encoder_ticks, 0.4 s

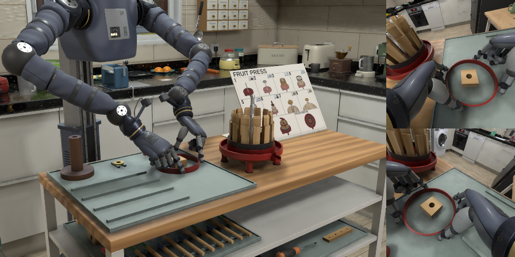R joints 44 62 -82 96 32 -21 77, 516 -263 25, 3 41 -91, 100 -6 0, 71, tips 15 -12 123, 15 105 124, 7 43 74, -10 40 66, -21 39 60. L joints 60 3 -103 75 20 -47 108, 521 -155 26, -3 -41 -91, -100 6 0, 72, tips 15 12 123, 15 -106 124, 6 -43 74, -10 -40 66, -22 -39 60. Torso joints 881. Base. Camera 1230 -1312 499, -49 83 -27, 86 51 0
2548,2752,1110,3143,2407,1812,2930,71,15,-12,123,15,105,124,7,43,74,-10,40,66,-21,39,60,2731,2086,880,2899,2271,1514,3280,72,15,12,123,15,-106,124,6,-43,74,-10,-40,66,-22,-39,60,881,0,0,2048

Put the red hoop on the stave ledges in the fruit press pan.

2548,2752,1110,3143,2407,1812,2929,59,15,-2,125,15,96,127,7,44,74,-10,41,66,-21,39,59,2731,2086,879,2898,2272,1515,3279,63,15,5,125,15,-97,126,6,-43,74,-10,-40,66,-21,-39,59,881,0,0,2048
